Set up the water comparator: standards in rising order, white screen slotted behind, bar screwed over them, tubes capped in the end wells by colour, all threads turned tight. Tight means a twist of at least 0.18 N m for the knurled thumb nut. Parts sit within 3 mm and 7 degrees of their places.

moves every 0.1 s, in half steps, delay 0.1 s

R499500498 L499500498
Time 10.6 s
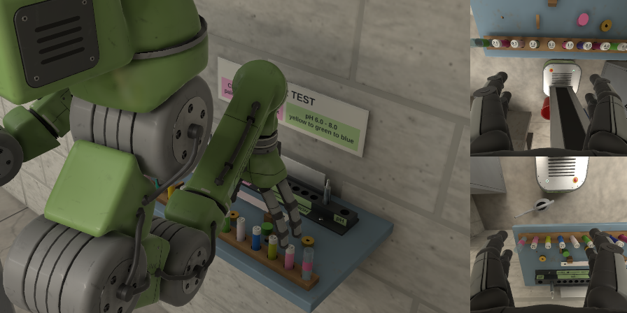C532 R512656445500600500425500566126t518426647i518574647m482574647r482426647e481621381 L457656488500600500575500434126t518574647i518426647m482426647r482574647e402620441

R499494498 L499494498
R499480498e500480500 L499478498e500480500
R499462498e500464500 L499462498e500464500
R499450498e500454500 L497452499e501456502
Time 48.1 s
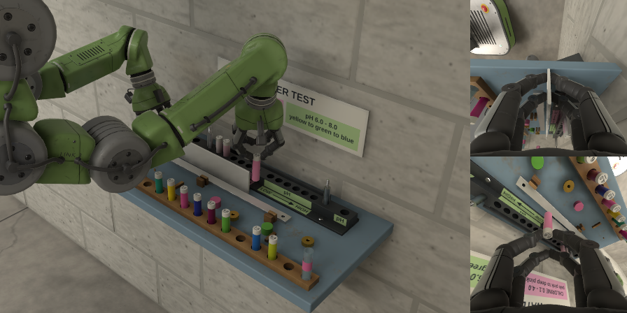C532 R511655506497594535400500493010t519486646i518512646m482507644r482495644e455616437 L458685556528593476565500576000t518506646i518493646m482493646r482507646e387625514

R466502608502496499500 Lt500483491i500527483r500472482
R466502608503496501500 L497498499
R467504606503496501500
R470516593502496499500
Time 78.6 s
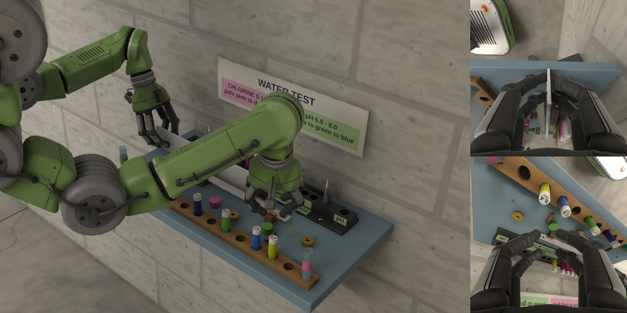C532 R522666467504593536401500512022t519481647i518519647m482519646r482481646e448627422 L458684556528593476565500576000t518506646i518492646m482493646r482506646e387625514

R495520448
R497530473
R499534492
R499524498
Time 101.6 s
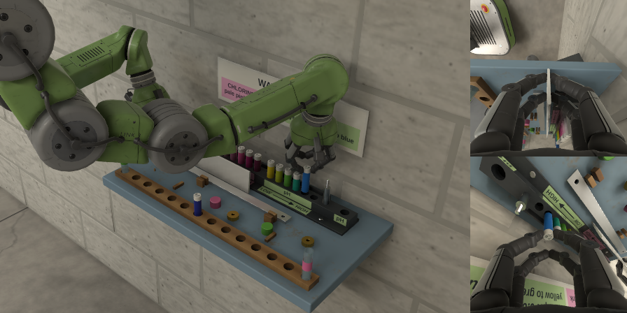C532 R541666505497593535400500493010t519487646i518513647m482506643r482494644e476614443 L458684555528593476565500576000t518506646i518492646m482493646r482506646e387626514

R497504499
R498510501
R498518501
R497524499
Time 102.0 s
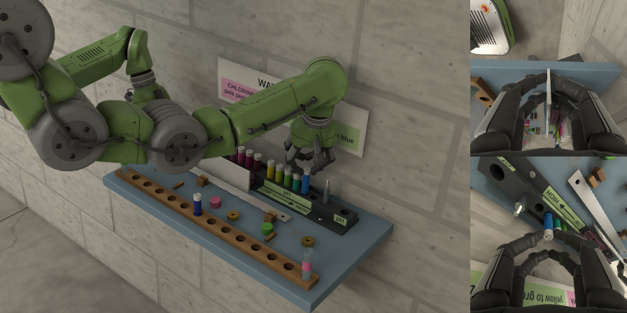C532 R541668505497593535400500493010t519487646i518513647m482506643r482494644e476614443 L458685556528593476565500576000t518506646i518492646m482493646r482506646e387626514

R497526497
R499518498e503514501
R497510499
R497502499
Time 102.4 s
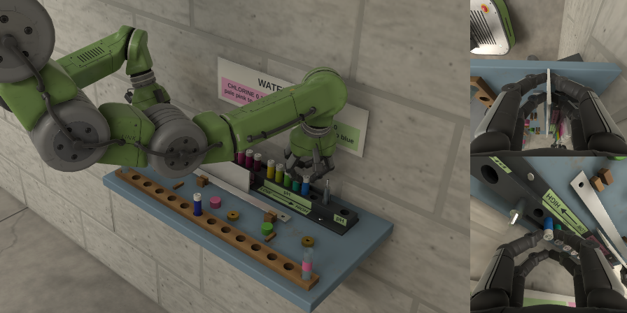C532 R541672505497593535400500493010t519487646i518513647m482506643r482494644e476617443 L458685555528593476565500576000t518506646i518492646m482493646r482506646e387627514

Re503500503 Le504480505
hold
hold
hold
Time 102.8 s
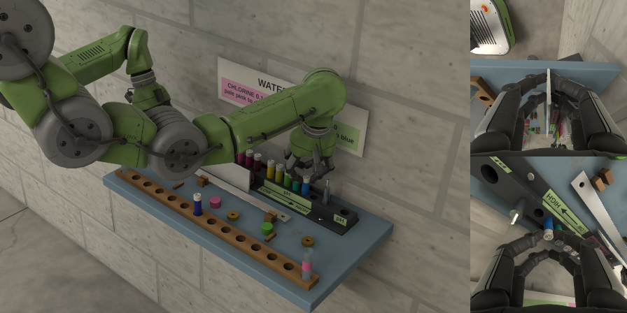C532 R541672505497593535400500493010t519487646i518513647m482506643r482494644e476617443 L458685556528593475566500576000t518506646i518492646m482493646r482506646e387625514

Rt500509497i500487495m500494498r500506498
R497496499t500503499i500495498m500498499r500502499
Rt500499500i500501500m500501500r500499500
R497494499t500499500i500501500m500501500r500499500
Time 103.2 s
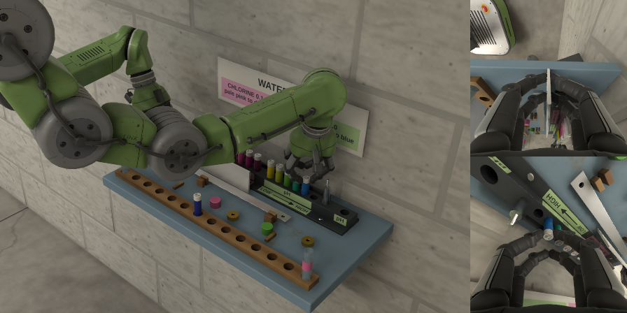C532 R541672505497593535400500493012t519486647i518514647m482507644r482493644e476617443 L458685556528593476565500576000t518506646i518492646m482493646r482506646e387625514

R497478499t500498500i500502500m500502500r500498500
R492462497t500498500i500502500m500502500r500498500
R473458492500502500500t500496500i500504500m500506501r500494501
R446468486500504500500m500508502r500492502
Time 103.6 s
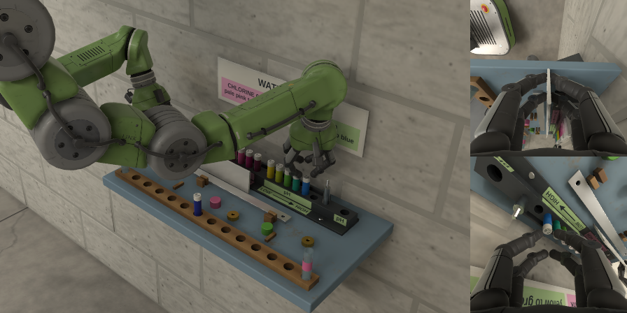C532 R539666505498593536400500494018t519483647i518517647m482510644r482490644e474617442 L458685556528593476565500576000t518506646i518492646m482493646r482506646e387625514

R417484479500508500500m500508502r500492502
R398496474500508500500m500506502r500494502
R388504472500508500500m500504501r500496501
R388504472501510502500
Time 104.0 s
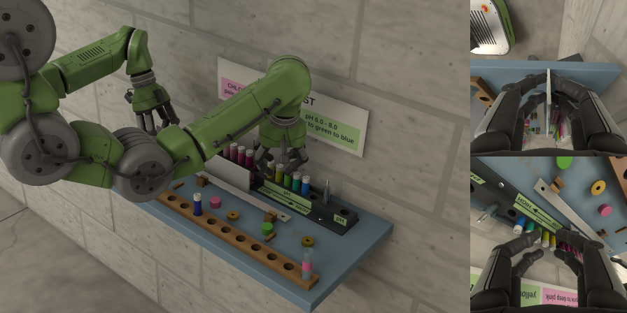C532 R520665500501593536400501499022t519481647i518519647m482518646r482482646e458626435 L458684556528593476565500576000t518506646i518492646m482493646r482506646e387625514

R388506472501510502500m500502500
R390506473499508503500
R390506473499508503500
R393506474501508502500
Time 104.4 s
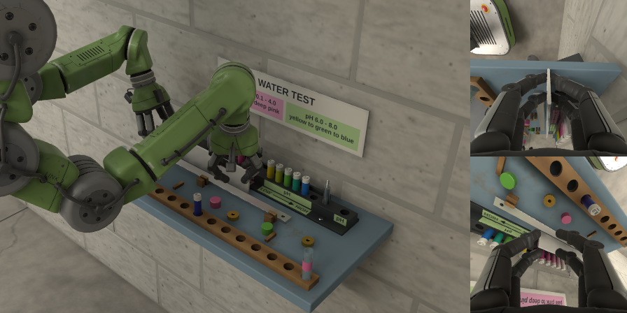C532 R498666494503593536400500506022t519481647i518519647m482519646r482481647e440631424 L458684556528593476565500576000t518506646i518492646m482493646r482506646e387625514

R411514475500508500500
R436522482
R466532491499502503500
R488536497
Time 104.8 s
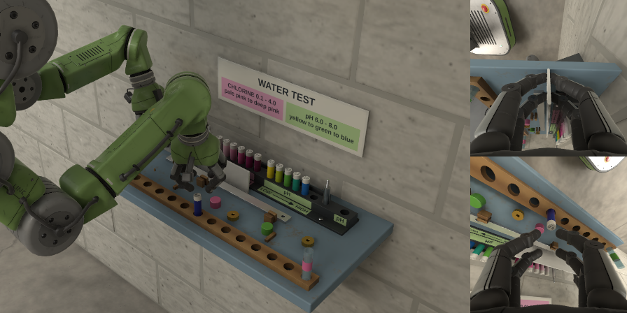C532 R484670491504593536401500510022t519481647i518519647m482519646r482481647e429633415 L458684556528593476565500576000t518506646i518492646m482493646r482506646e387625515

R497526499
R500510500
hold
hold
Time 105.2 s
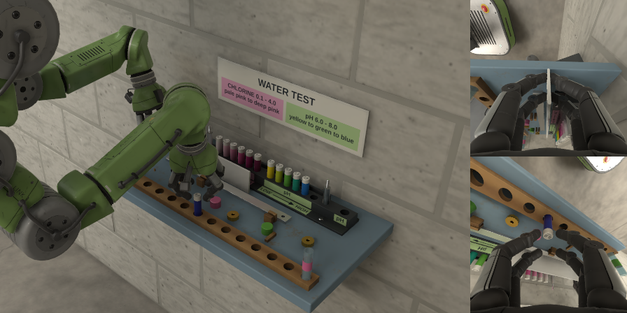C532 R484673491503593535401500510022t519481647i518519647m482519646r482481647e429634415 L458685556528593476565500576000t518506646i518492646m482493646r482506646e387625514

hold
hold
hold
hold
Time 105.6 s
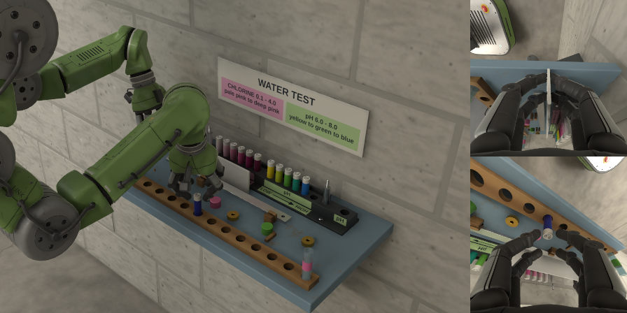C532 R484673491503593535401500510022t519481647i518519647m482519646r482481647e429634415 L458684556528593476565500576000t518506646i518492646m482493646r482506646e387625514

hold
hold
Rt500503500i500497500m500498501r500502500
R498500501t500506500i500494500m500496501r500505500
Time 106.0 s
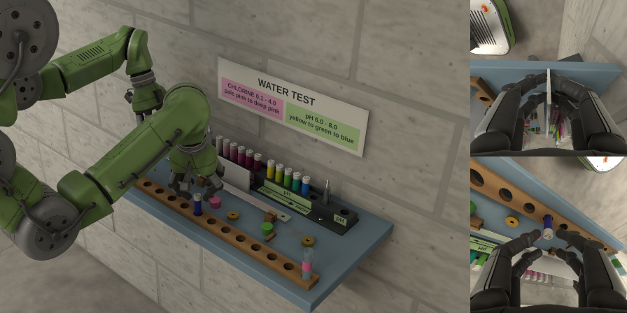C532 R484673491503593535401500510021t519481647i518519647m482519646r482481647e429634415 L458684556528593476565500576000t518506646i518492646m482493646r482506646e387625514

R500502500m500495500
Rt500506500i500494500m500494500r500505500
Rt500501499i500498499m500498499r500501499
R497496499t500505497i500491496m500493497r500506497
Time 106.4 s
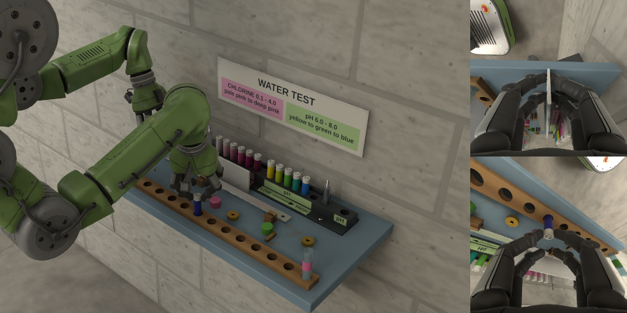C532 R484674491503593535401500510013t519486647i518515648m482514647r482487646e429634415 L458684556528593476565500576000t518506646i518492646m482493646r482506646e387625514

R497480499t500509496i500485494m500488495r500512495
R502462499t500512495i500482492m500485493r500514494
R513460499i500483493
R531466502500498500500m500492497
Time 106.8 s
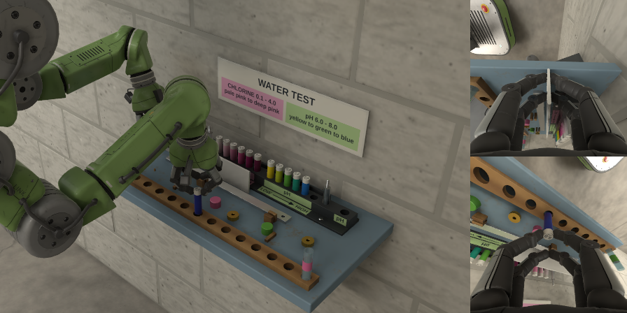C532 R485668491504593536401500511010t519487646i518513646m482506643r482494643e431633416 L458684556528593476565500576000t518506646i518492646m482493646r482506646e387625514

R559468505500494500500
R584464508500492500500m500492497
R599460508500490500500
R605460507499490498500
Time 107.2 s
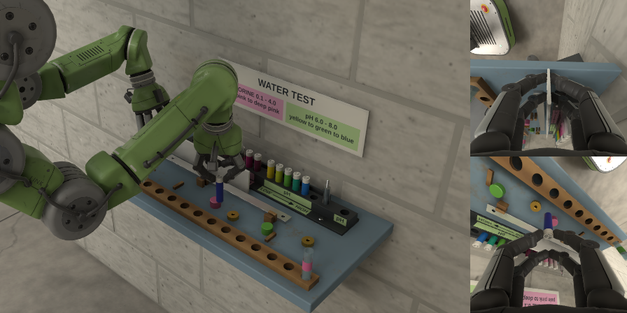C532 R498662492502593536400499506010t519487646i518513646m482506644r482494643e438631423 L458684556528593476565500576000t518506646i518492646m482493646r482506646e387625514

R605458507499492498500
R603456508500492500500
R603456508502492499500
R604460510501492497500
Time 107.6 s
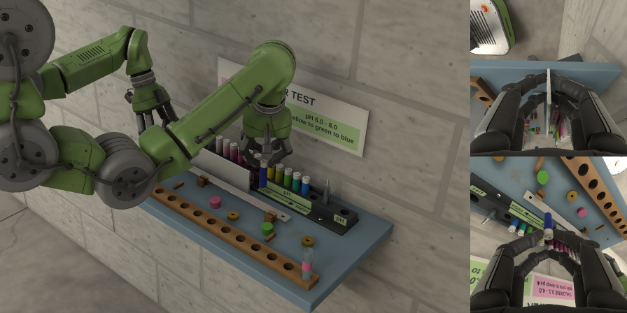C532 R523652495498593536400499498010t519487646i518513646m482506644r482494643e462621435 L458684556528593476565500576000t518506646i518492646m482493646r482506646e387625514

R602474519499492498500e587440535 Le502500504
R595488529499494498500
R571516528501496497500
R544540522
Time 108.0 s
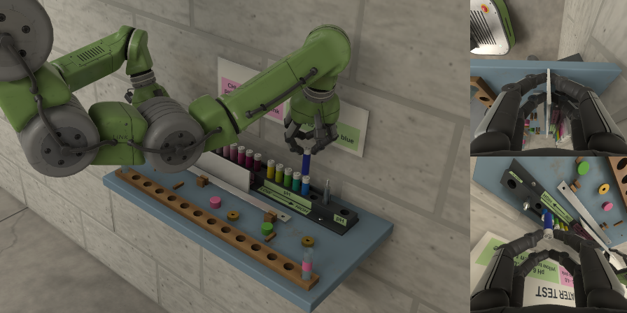C532 R543650500497593535400499493010t519487646i518513646m482506644r482494643e478610442 L458685556528593476565500576000t518506646i518492646m482493646r482506646e387625514

R517556510501500497500
R503556503
R496552500
R496544500
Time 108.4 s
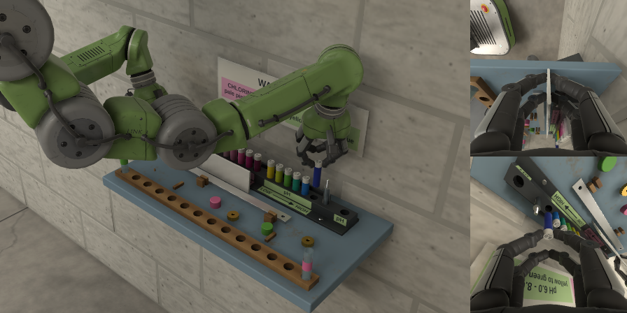C532 R546662501497593536400500493010t519487646i518513646m482506644r482494643e480612442 L458684556528593476565500576000t518506646i518492646m482493646r482506646e387625514

R496528500
hold
hold
hold
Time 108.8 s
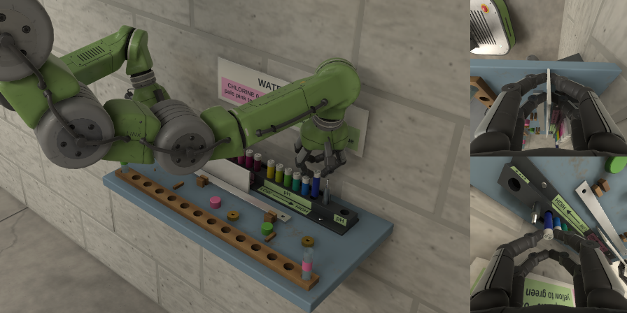C532 R545666501497593536400500493010t519487646i518513646m482506644r482494643e479614442 L458685556528593476565500576000t518506646i518492646m482493646r482506646e387625514

R496502500
R496508500
R496518500
R497526499
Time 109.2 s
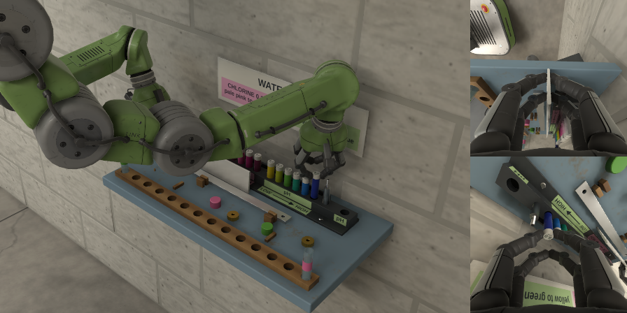C532 R545668501497593536400500493010t519487646i518513646m482506644r482494643e479614442 L458684556528593476565500576000t518506646i518492646m482493646r482506646e387625514

R497526499
R497520499e503512501
Re503514501 Le503496503
hold
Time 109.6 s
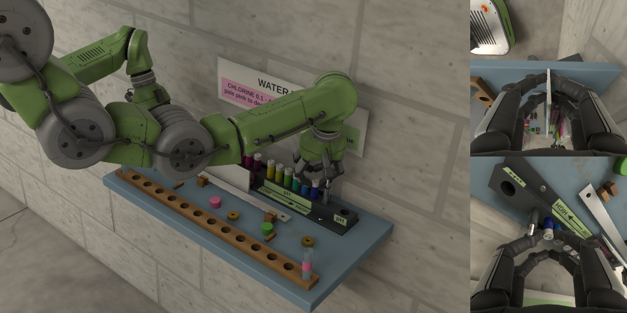C532 R545672501497593536400500493010t519487646i518513646m482506644r482494643e479617442 L458685556528593476565500576000t518506646i518492646m482493646r482506646e387626514

R497498499
hold
Rt500509497i500487495m500494497r500506498
Rt500503499i500496498m500498499r500502499
R497496499t500499500i500501500m500501500r500499500
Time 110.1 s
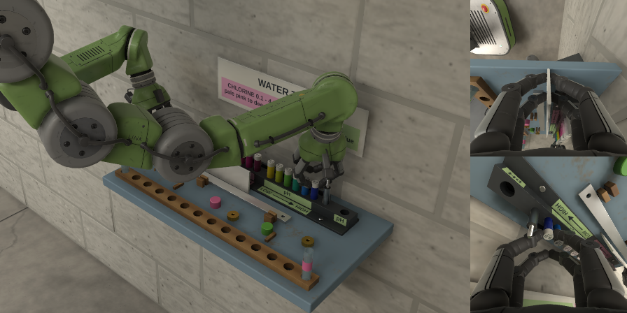C532 R545672501498593536400500493011t519486646i518513647m482506644r482493643e479617442 L458684556528593476565500576000t518506646i518492646m482493646r482506646e387625514

Rt500499500i500501500m500501500r500499500
R497494499t500498500i500501500m500502500r500498500
R497478499t500498500i500502500m500502500r500498500
R494462501500506500500t500496500i500504500m500504500r500496500
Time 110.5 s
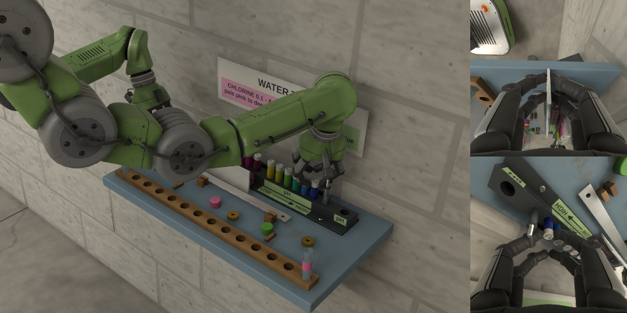C532 R545671501498593536400500493016t519484647i518516647m482508644r482491644e479617442 L458684556528593476565500576000t518506646i518492646m482493646r482506646e387625514

R479458511503524501500t500497500m500506501r500495501
R458468524504544500500m500508502r500493502
R437486536504568500500m500507502r500493502
R422498542507586501500m500505502
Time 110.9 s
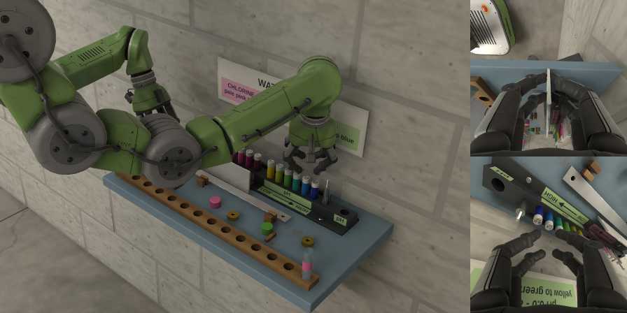C532 R538664506508593537403500523022t519481647i518519647m482515645r482485645e469622441 L458684555528593476565500576000t518506646i518492646m482493646r482506646e387625514

R415504545509594501500m500503501r500496501
R415504545510596498500m500502501
R415506545507596497500
R413508546507596497500m500501500
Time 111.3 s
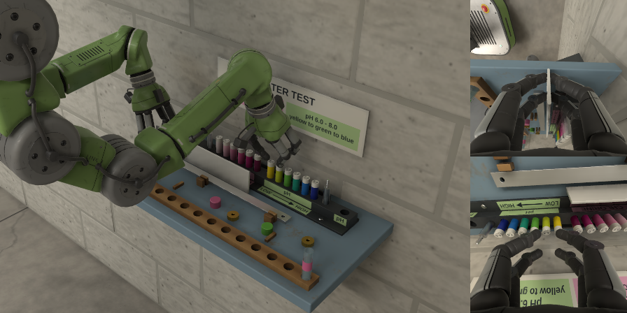C532 R524665514530590530432498573022t519481647i518519647m482518647r482481646e455629441 L458684556528593476565500576000t518506646i518492646m482493646r482506646e387625514

R412506544507598495500m500501500
R410506543506598493500
R410506543505596491500
R408506544503596492500
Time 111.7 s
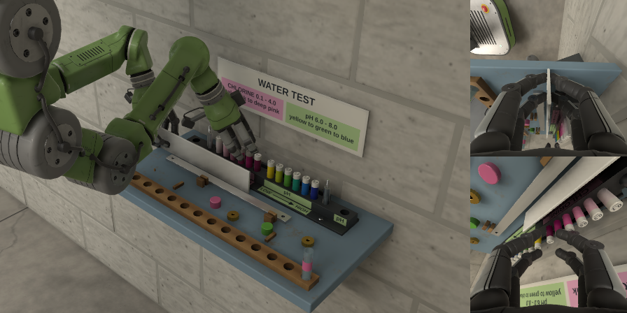C532 R504667524548587502503496600022t519481647i518519647m482519647r482481646e444628452 L458684556528593476565500576000t518506646i518492646m482493646r482506646e387625514

R410504545501594493500
R418502542501586493500
R436504529500566496500
R460506517501542497500
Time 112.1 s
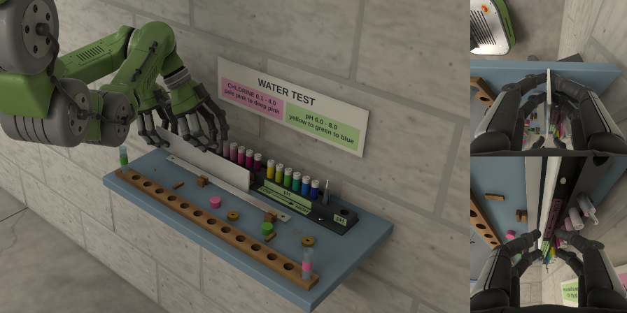C532 R487668532546585474558494581022t519481647i518519647m482519647r482481646e442617472 L458685556528593476565500576000t518506646i518492646m482493646r482506646e387625514

R480502504500520500500
R493498499500508500500
R500498496
hold
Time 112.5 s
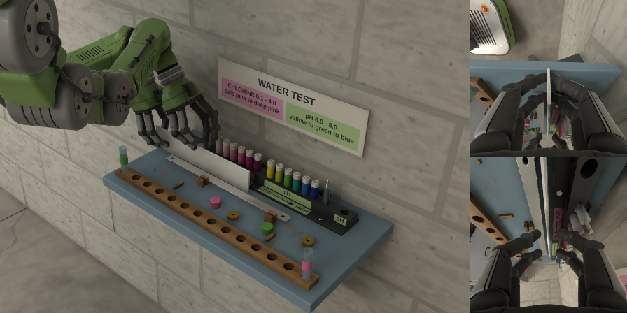C532 R484669533544584469566493575022t519481647i518519647m482519647r482481646e441614476 L458684556528593476565500576000t518506646i518492646m482493646r482506646e387625514

hold
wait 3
R500498496
R502498495
hold
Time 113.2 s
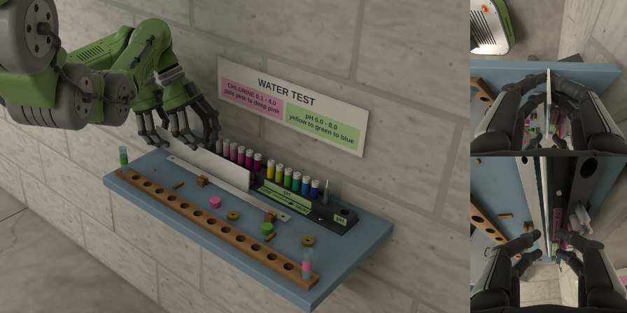C532 R484669532544584469566493575022t519481647i518519647m482519647r482481646e442614476 L458684556528593476565500576000t518506646i518492646m482493646r482506646e387625514

hold
R498498496
Rt500503500i500497500m500497500r500502501
Rt500505500i500495500m500495500r500504501
hold
